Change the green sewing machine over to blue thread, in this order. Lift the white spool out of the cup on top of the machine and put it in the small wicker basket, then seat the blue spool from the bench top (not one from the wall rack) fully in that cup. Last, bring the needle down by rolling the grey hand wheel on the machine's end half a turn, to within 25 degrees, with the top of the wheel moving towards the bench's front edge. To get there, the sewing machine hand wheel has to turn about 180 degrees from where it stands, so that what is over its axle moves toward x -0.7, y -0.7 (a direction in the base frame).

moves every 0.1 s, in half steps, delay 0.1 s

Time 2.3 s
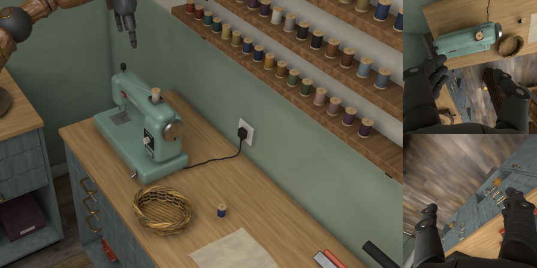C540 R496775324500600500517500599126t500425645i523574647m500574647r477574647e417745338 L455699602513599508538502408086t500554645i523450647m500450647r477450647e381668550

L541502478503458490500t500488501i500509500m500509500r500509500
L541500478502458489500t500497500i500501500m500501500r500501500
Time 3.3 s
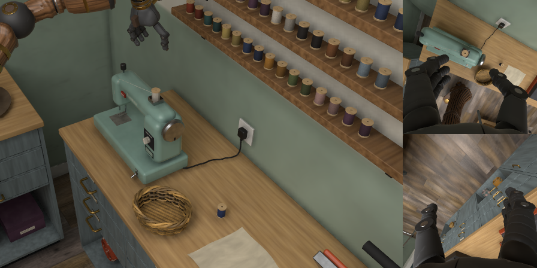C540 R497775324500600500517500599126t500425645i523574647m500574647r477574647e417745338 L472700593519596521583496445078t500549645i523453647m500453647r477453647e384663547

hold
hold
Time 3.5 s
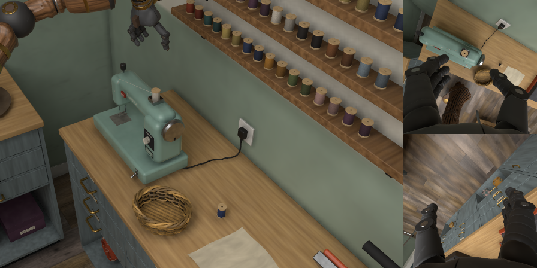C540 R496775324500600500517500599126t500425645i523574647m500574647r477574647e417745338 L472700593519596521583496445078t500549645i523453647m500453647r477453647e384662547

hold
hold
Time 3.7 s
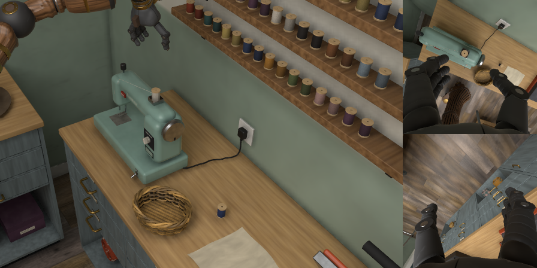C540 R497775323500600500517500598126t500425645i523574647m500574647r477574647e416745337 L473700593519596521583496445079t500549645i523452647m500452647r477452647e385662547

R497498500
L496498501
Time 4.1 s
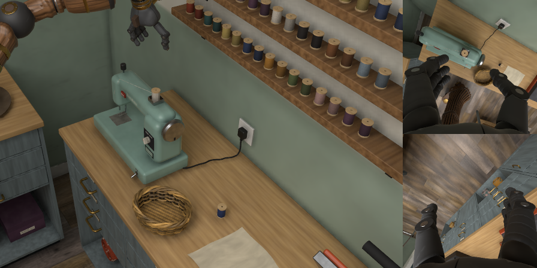C540 R496775323500600500517500599126t500425645i523574647m500574647r477574647e416745337 L472700593519596522583496445079t500549645i523452647m500452647r477452647e384663547

R501500502 L500500500
hold
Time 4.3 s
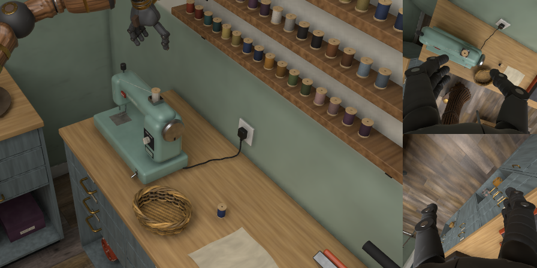C540 R497775324500600500517500599126t500425645i523574647m500574647r477574647e416745338 L472700593519596522583496445079t500549645i523452647m500452647r477452647e384663547

R499502498 L497504500
R498512497e499514498 L499512498e502512499
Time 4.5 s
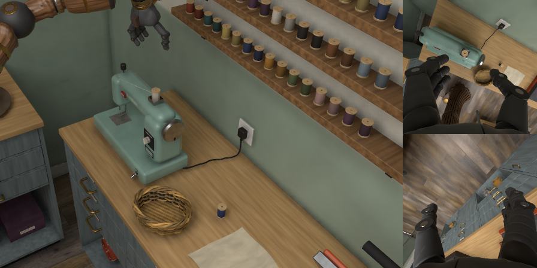C540 R497775324500600500517500599126t500425645i523574647m500574647r477574647e417745338 L472700593519596522583496445079t500549645i523452647m500452647r477452647e384663548

R497526500e499530498 L500526497e503524498
R500540500e500540500 L502540499e502538499
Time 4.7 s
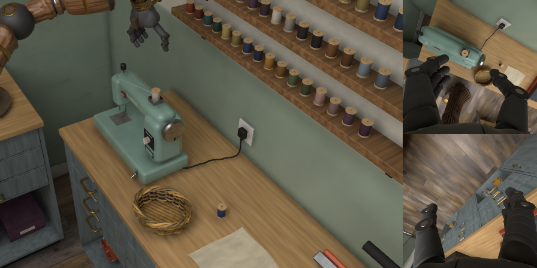C540 R496778323500600500517500599126t500425645i523574647m500574647r477574647e416748337 L472703593519596521583496445079t500549645i523452647m500452647r477452647e384666547

R502548499e498544501 L502548499e500546503
R500550500e497546500 L500550500e498550504
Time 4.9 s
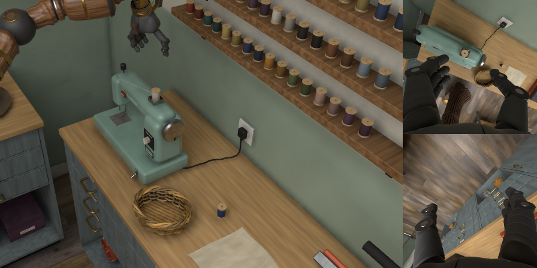C540 R497784323500600500517500599126t500425645i523574647m500574647r477574647e416753337 L472709593519596521583496445079t500549645i523452647m500452647r477452647e384671548

R498548501e498544501 L498548501e500546503
R498540501e500540500 L497540500e500540500
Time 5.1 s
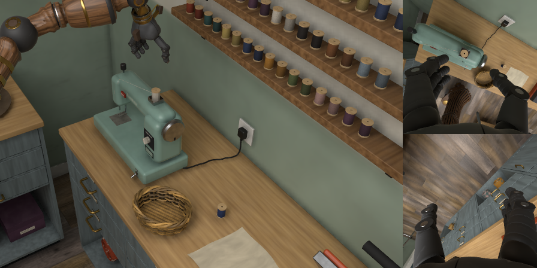C540 R497789324500600500517500599126t500425645i523574647m500574647r477574647e416757338 L473714593519596521583496445079t500549645i523452647m500452647r477452647e384676548

R499536498e500540500 L497536500e502538499
R499540498e500542500 L498538501e502540499
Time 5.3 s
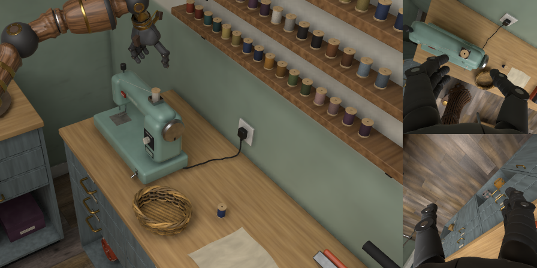C540 R497793324500600500517500599126t500425645i523574647m500574647r477574647e416762338 L472718593519596521583496445079t500549645i523452647m500452647r477452647e384680548

R499542498e500542500 L500540500e502540499
R500540500e500540500 L500542500e500540500
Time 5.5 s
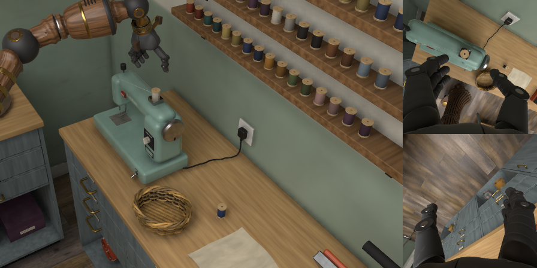C540 R496798323500600500517500599126t500425645i523574647m500574647r477574647e416767337 L472723593519596521583496445079t500549645i523452647m500452647r477452647e384685548

R500536500e500538500 L500538500e500538500
R498536501e500538500 L497538500e500538500
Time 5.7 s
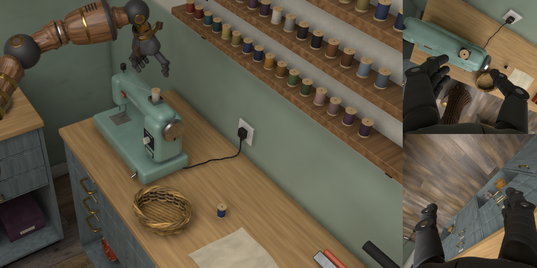C540 R497802323500600500517500599126t500425645i523574647m500574647r477574647e416771337 L473727593519596521583496445079t500549645i523452647m500452647r477452647e384689548

R498538501e500540500 L497536500e500538500
R500534500e502538499 L499534498e500536497
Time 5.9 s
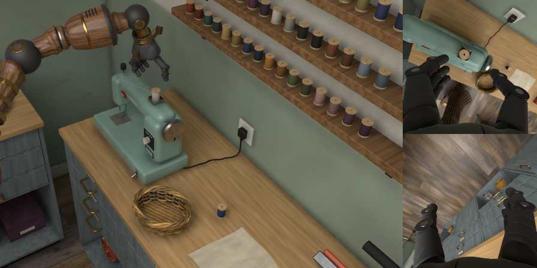C540 R496807323500600500517500599126t500425645i523574647m500574647r477574647e416775338 L472732593519596521583496445079t500549645i523452647m500452647r477452647e384694548

R500524500e504534499 L500524500e502526493
R500512500 L500512500
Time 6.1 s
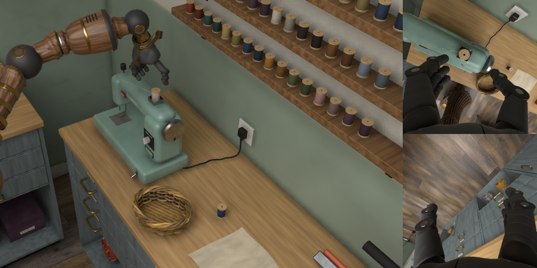C540 R497810323500600500517500599126t500425645i523574647m500574647r477574647e416779337 L472735593519596521583496445079t500549645i523452647m500452647r477452647e384697547

hold
hold
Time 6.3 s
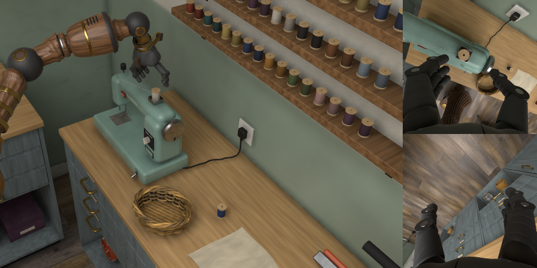C540 R497810323500600500517500599126t500425645i523574647m500574647r477574647e417779337 L473735593519596522583496445079t500549645i523452647m500452647r477452647e384697547

R497500500
hold
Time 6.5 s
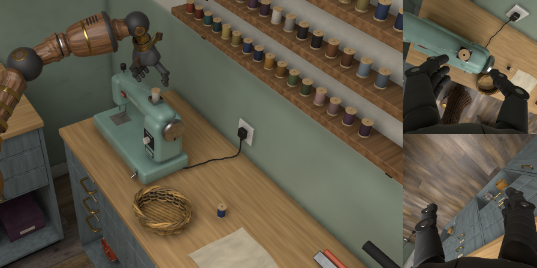C540 R496810323500600500517500599126t500425645i523574647m500574647r477574647e417779337 L472735593519596521583496445079t500549645i523452647m500452647r477452647e384697547

Lt500497500i500502500m500502500r500502500
L500514507t500488500i500510500m500510500r500510500
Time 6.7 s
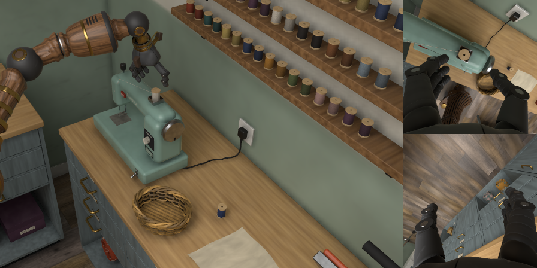C540 R497810323500600500517500599126t500425645i523574647m500574647r477574647e416779337 L472735593519596521583496445078t500549645i523453647m500453647r477453647e384697547

L499532518t500488500i500511500m500511500r500511500
L497546527t500490500i500512500m500512500r500512500
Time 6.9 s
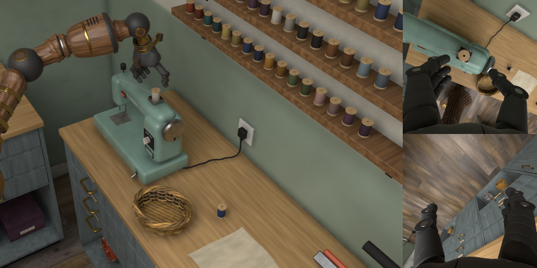C540 R497810323500600500517500599126t500425645i523574647m500574647r477574647e417779337 L473738595519596521583496445064t500542645i523459647m500459647r477459647e385700548

L495550531t500489500i500512500m500512500r500512500
L497550527t500489500i500512500m500512500r500512500
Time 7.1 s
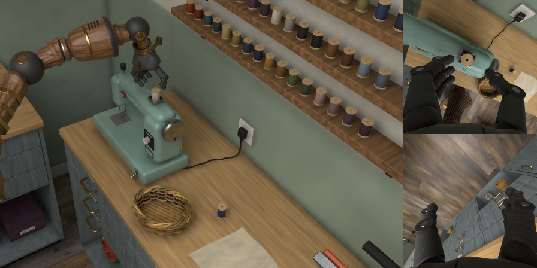C540 R496810324500600500517500599126t500425645i523574647m500574647r477574647e416780338 L472744598519596521583496445054t500537645i523466647m500466647r477466647e384703550

L503548515t500488500i500513500m500513500r500513500
L508538504t500488500i500507500m500507500r500507500
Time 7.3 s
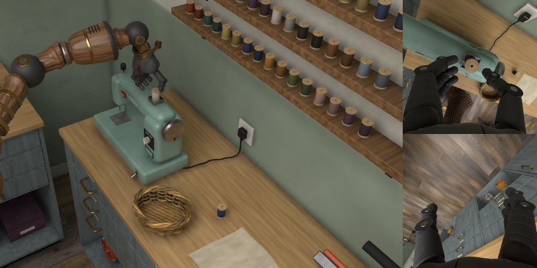C540 R496810324500600500517500599126t500425645i523574647m500574647r477574647e416779337 L472749601519596521583496445040t500530645i523473647m500473647r477473647e385707551

L506526501t500495500i500506500m500506500r500506500
L501512502t500495500i500504500m500504500r500504500
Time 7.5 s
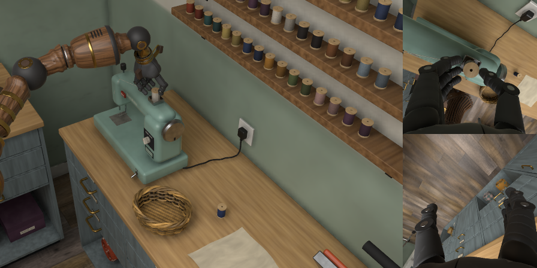C540 R497810323500600500517500598126t500425645i523574647m500574647r477574647e416779337 L473752600519596521583496445030t500525645i523477647m500477647r477477647e385708551

Lt500497499i500503499m500503499r500503499
Lt500491497i500505498m500506498r500505498
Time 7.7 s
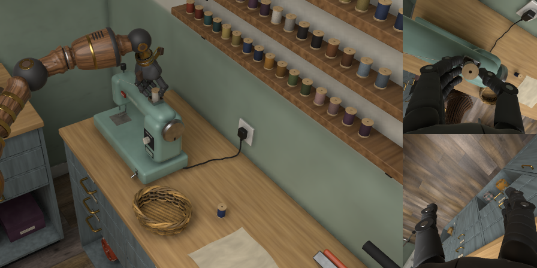C540 R497810323500600500517500598126t500425645i523574647m500574647r477574647e417779337 L473753601519596521583496445028t500524645i523479647m500478647r477479647e385708551

R500500503 L496500501t500486496i500507498m500508498r500507498
L496500501t500488496m500508498
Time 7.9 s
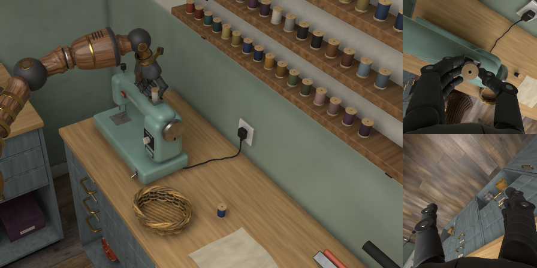C540 R497810323500600500517500598126t500425645i523574647m500574647r477574647e417779337 L473753601519596522583496445025t500521644i523482646m500478647r477482646e385709551

L498500501m500510497
Lt500494499m500509498
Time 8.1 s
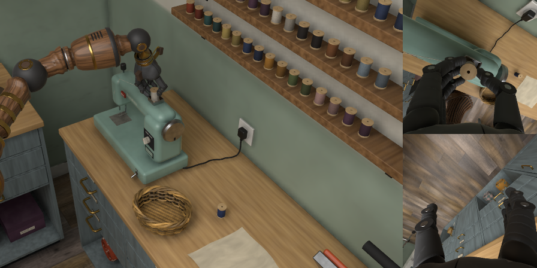C540 R497810324500600500517500598126t500425645i523574647m500574647r477574647e417780338 L473753601519596521583496445024t500519644i523485645m500477647r477485645e385709551

Lt500498500i500499501m500508498r500499501
Lt500499500i500498501m500507498r500498501
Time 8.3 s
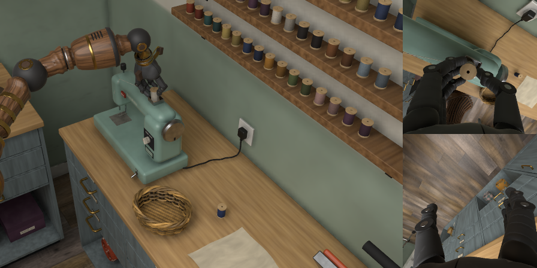C540 R497810323500600500517500598126t500425645i523574647m500574647r477574647e417780338 L473753601519596521583496445025t500520644i523485645m500477647r477485645e385709551

R500498500 Lt500499500
L498498501t500501500i500498501m500506499r500498501
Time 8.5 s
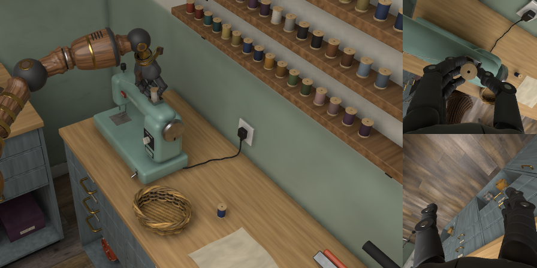C540 R497810324500600500517500599126t500425645i523574647m500574647r477574647e417779338 L473753601519596521583496445026t500521644i523484646m500477647r477484646e385709551

L500482500m500505499
L499462498i500498500r500498500
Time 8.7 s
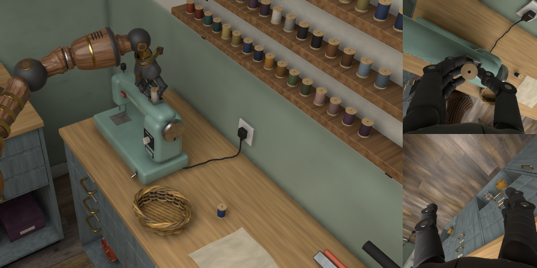C540 R497810324500600500517500598126t500425645i523574647m500574647r477574647e417779337 L473752601519596521583496445026t500522645i523483646m500478647r477483646e385708551

L501456477
L506466451500504500500
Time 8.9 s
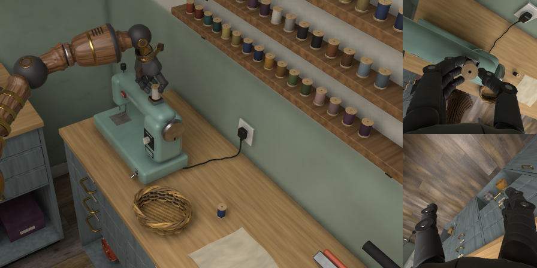C540 R496810323500600500517500598126t500425645i523574647m500574647r477574647e416779337 L473747599519596521583496445027t500523645i523482646m500478647r477482646e386704550

R500500500 L511492427500506500500
R501500502 L516518414500508500500t500497499i500501500m500505498r500501500
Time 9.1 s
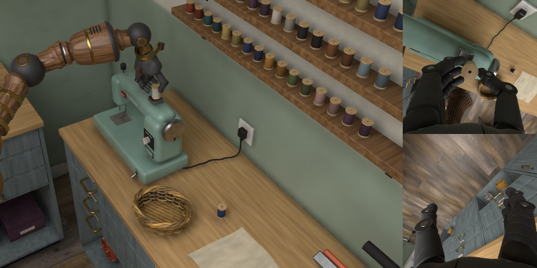C540 R496810323500600500517500599126t500425645i523574647m500574647r477574647e416779337 L474745591519596521582496443027t500523645i523482646m500478647r477482646e384705550

L517530408498508501500t500495499m500506498
L516530407498508501500
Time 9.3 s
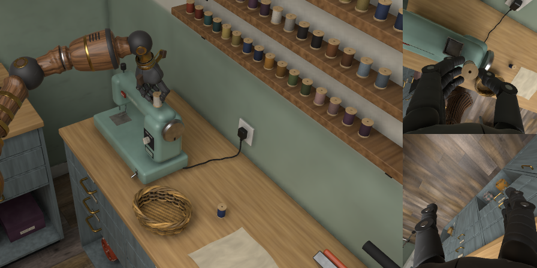C540 R497810324500600500517500599126t500425645i523574647m500574647r477574647e417779338 L476749581520596521580496440026t500523645i523482646m500479647r477483646e382709552

L515530402500508500500m500505499
L517528401500508500500t500496499
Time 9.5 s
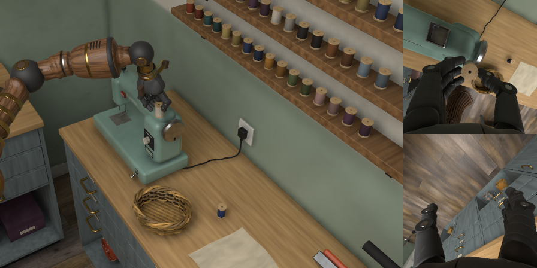C540 R497810324500600500517500599126t500425645i523574647m500574647r477574647e417779338 L478752571520596520578497438026t500522645i523483646m500479647r477483646e382712553

R498500497 L517528401498510501500t500498499m500504499
L518530403498510501500t500499500i500499500r500499500
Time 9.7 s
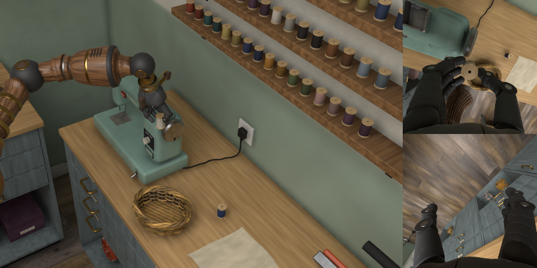C540 R497810323500600500517500599126t500425645i523574647m500574647r477574647e417779338 L480755560520596520576497435026t500522645i523483646m500478647r477483646e383708551

L516530404499508498500
L516528404499508498500m500504499
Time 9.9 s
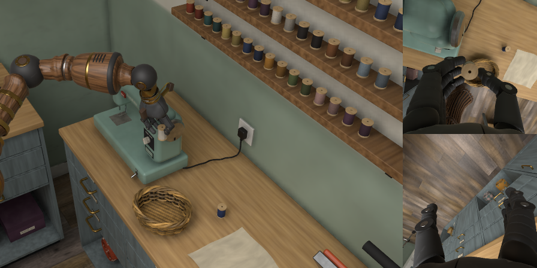C540 R497810323500600500517500599126t500425645i523574647m500574647r477574647e416780337 L482759549521596519574497433026t500523645i523482646m500478647r477482646e385703549

L517528405497510500500
L517526408497508500500
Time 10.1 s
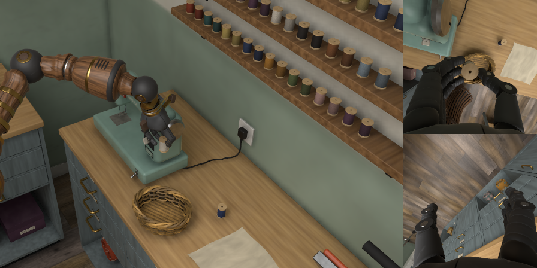C540 R496810323500600500517500598126t500425645i523574647m500574647r477574647e416780337 L484762539522596518572497430027t500523645i523482646m500479647r477482646e389694545

L515522422499506498500
L512518439499506498500
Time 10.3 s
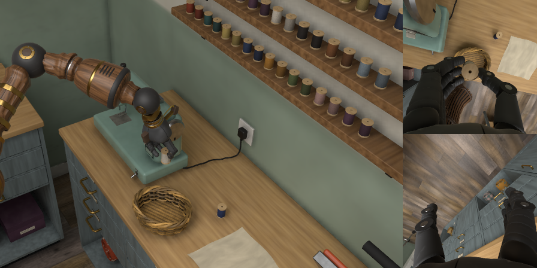C540 R497810323500600500517500599126t500425645i523574647m500574647r477574647e416780338 L486765530522596518571497429027t500523645i523482646m500479647r477482646e392687540

L506512461
L505506476497504500500
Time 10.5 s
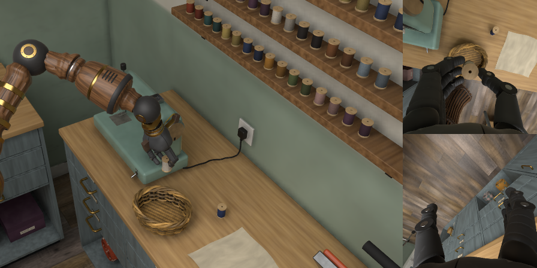C540 R496810324500600500517500599126t500425645i523574647m500574647r477574647e416780338 L487766525522596518569497428027t500523645i523482646m500479647r477482646e395684536

L505502486
L504500492
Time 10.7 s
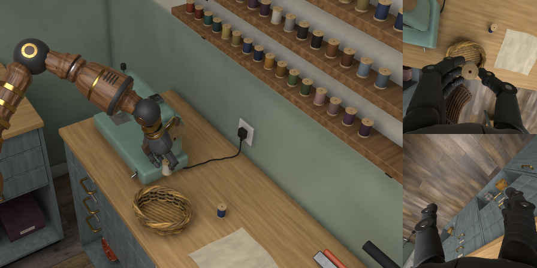C540 R496810323500600500517500599126t500425645i523574647m500574647r477574647e416780337 L487767524523596517568496427027t500523645i523482646m500479647r477482646e396683535

hold
hold
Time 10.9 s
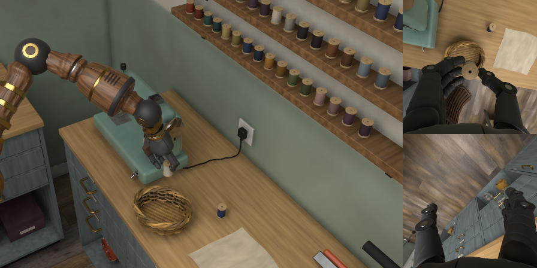C540 R497810323500600500517500598126t500425645i523574647m500574647r477574647e416780337 L488767523523596516568496427027t500523645i523482646m500479647r477482646e396682534

hold
hold
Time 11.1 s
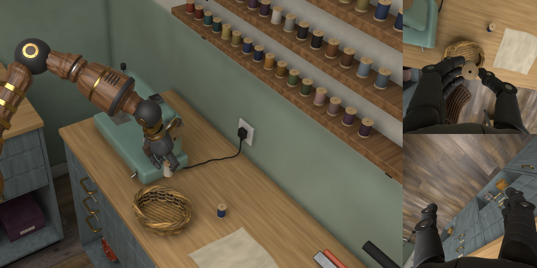C540 R496810323500600500517500598126t500425645i523574647m500574647r477574647e416780337 L488767523523596516568496427027t500523645i523482646m500479647r477482646e396682534

R500500503
hold
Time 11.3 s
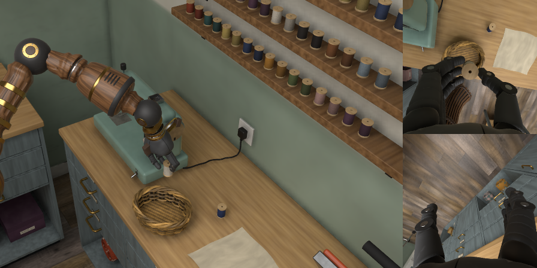C540 R497810323500600500517500598126t500425645i523574647m500574647r477574647e416780337 L488767523523596516568496427027t500523645i523482646m500479647r477482646e396683535

R500502503 L498502501
R500508500e500510500 L498510501e500510500
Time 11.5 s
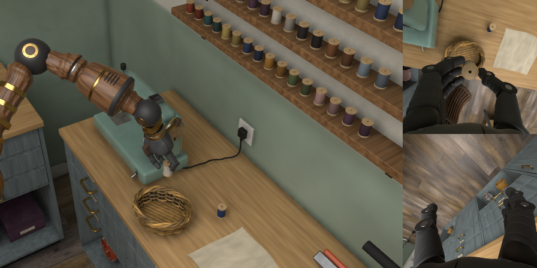C540 R497810324500600500517500599126t500425645i523574647m500574647r477574647e417780338 L488767523523596516568496427027t500523645i523482646m500479647r477482646e396683535

R500522500e502524499 L497522500e499524498
R497536500e500538500 L497534500e500538500
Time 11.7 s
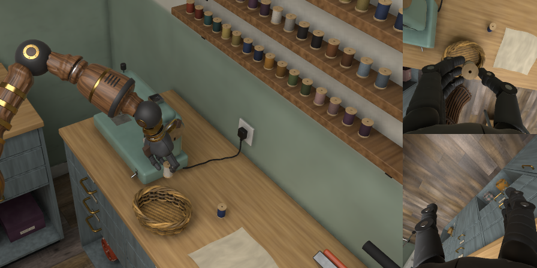C540 R496813323500600500518500598126t500425645i523574647m500574647r477574647e416782337 L487770523523596516568496427027t500523645i523482646m500479647r477482646e396686535

R501548502e498544501 L498546501e500544503
R502550503e498542501 L500552503e502546503
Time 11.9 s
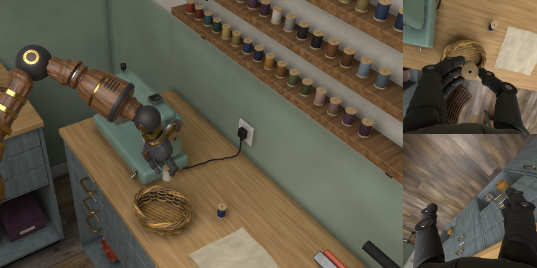C540 R496818323500600500517500599126t500425645i523574647m500574647r477574647e416787337 L487775523523596516568496427027t500523645i523482646m500479647r477482646e396690535

R501542502e501538502 L501542502e501540502
R500536500e500538500 L500536500e499536498
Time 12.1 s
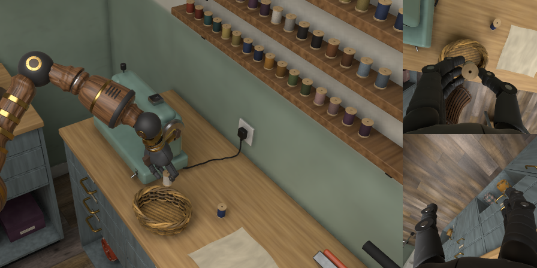C540 R497823324500600500517500599126t500425645i523574647m500574647r477574647e416791338 L488780523522596516569496427027t500523645i523482646m500479647r477482646e396695535

R499536498e500540500 L497534500e499538498
R497538500e500542500 L497538500e500540500
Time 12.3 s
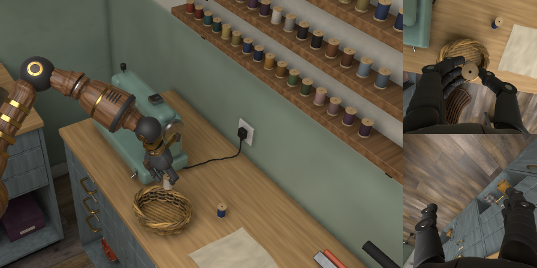C540 R497827324500600500517500599126t500425645i523574647m500574647r477574647e416795338 L487784523523596516569496427027t500523645i523482646m500479647r477482646e396699535

R497538500e500540500 L500538500e500538500
R499536498e499538498 L502538499e502534496
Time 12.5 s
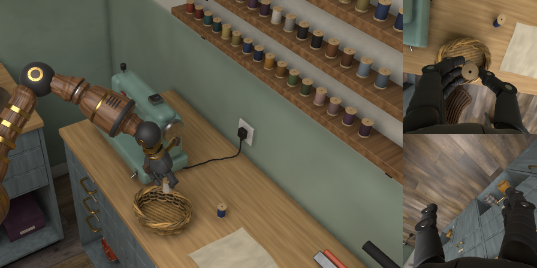C540 R496832324500600500517500599126t500425645i523574647m500574647r477574647e416800338 L487788523523596516568496427027t500523645i523482646m500479647r477482646e396704535

R499536498e499538498 L500536497e502536496
R499538498e500540500 L499536498e499538498
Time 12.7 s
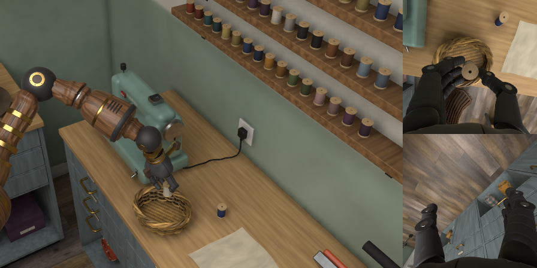C540 R497836323500600500517500599126t500425645i523574647m500574647r477574647e416804338 L488793523523596516568496427027t500523645i523482646m500479647r477482646e397707535

R500540500e500540500 L497538500e500540500
R500532500e502536499 L498532501e497538500
